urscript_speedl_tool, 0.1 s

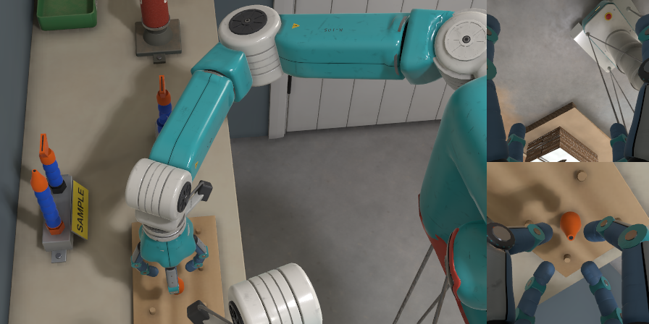R -109 1039 557, 0 100 0, 15 0 -99, 39, tips 0 -26 122, 27 0 123, 0 27 123, -27 0 123. L 28 858 304, 0 100 0, -25 0 97, 126, tips 0 73 123, 73 0 123, 0 -73 123, -73 0 123. Base. Camera 1965, 0 81 59, 100 0 0

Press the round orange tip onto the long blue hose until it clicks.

speedl(in_tool([0.008, -0.001, 0.068, 0.00, 0.00, 0.00]), a=5) # right
rq_move(175) # right
set_thumb([0.000, 0.000, 0.000]) # right
set_index([0.000, 0.000, 0.000]) # right
set_middle([0.000, 0.000, 0.000]) # right
set_ring([0.000, 0.000, 0.000]) # right
speedl(in_tool([0.000, 0.000, 0.000, 0.00, 0.00, 0.00]), a=5) # left
rq_move(0) # left
set_thumb([0.000, 0.000, 0.000]) # left
set_index([0.000, 0.000, 0.000]) # left
set_middle([0.000, 0.000, 0.000]) # left
set_ring([0.000, 0.000, 0.000]) # left
set_base([0.000, 0.000, 0.00])
